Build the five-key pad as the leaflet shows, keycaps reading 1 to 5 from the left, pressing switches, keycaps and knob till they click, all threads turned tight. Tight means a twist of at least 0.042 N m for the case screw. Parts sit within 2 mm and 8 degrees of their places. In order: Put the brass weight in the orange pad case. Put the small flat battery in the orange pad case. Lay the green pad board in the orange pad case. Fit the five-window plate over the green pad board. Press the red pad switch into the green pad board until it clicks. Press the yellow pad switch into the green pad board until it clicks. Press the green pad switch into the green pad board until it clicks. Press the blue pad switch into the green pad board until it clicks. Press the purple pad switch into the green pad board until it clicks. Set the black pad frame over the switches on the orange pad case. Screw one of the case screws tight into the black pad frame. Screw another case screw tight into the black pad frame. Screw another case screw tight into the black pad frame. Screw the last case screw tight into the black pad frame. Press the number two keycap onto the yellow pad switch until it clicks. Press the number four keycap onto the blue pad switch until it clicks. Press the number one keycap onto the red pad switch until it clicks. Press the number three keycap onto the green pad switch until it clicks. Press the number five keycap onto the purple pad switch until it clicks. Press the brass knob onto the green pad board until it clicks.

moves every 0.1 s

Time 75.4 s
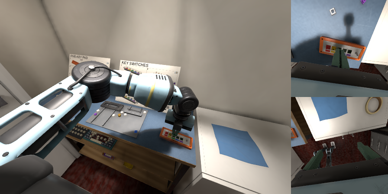C536 R614569269500600501595500467110e633517194 L537608320501600500591499458003e463535315

L500509500
L500508500
L500505500
hold
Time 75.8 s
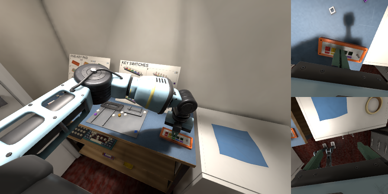C536 R614569269500600501595500467110e633517194 L537611320501600500591499458003e463537316

hold
L500504500
L500507500
L500510500
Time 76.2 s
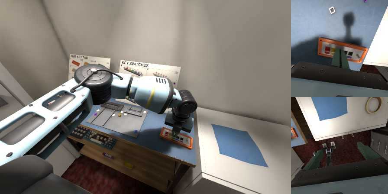C536 R614569269500600501595500467110e633517194 L538612321501600500591499458003e463537316

L500513500
L500516500
L499518500
L499519500
L499518500
